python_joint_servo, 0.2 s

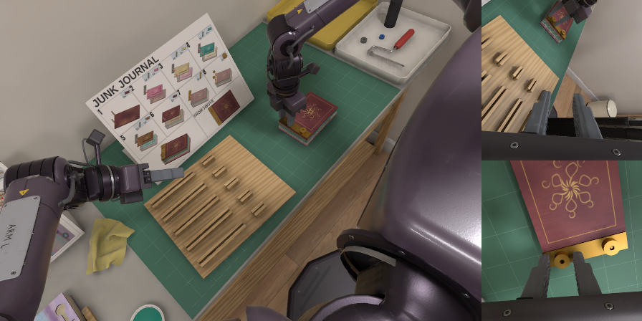R joints 87 42 -121 91 -57 -3 -116, 473 -235 61, 0 0 -100, -97 26 0, 28. L joints 97 46 -118 81 -45 61 -97, 496 133 249, -32 -76 -57, -71 -21 67, 26. Torso joints 826. Base. Camera 118 250 831, 41 -33 -85, -77 -63 -13
right.servo_j([1.519, 0.727, -2.111, 1.590, -0.994, -0.051, -2.022])
right.gripper.move(0.028)
left.servo_j([1.692, 0.797, -2.059, 1.417, -0.779, 1.062, -1.696])
left.gripper.move(0.026)
torso.move(0.826)
base.move(0.000, 0.000, 0.000)

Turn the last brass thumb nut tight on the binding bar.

right.servo_j([1.519, 0.727, -2.111, 1.589, -0.994, -0.050, -2.025])
right.gripper.move(0.000)
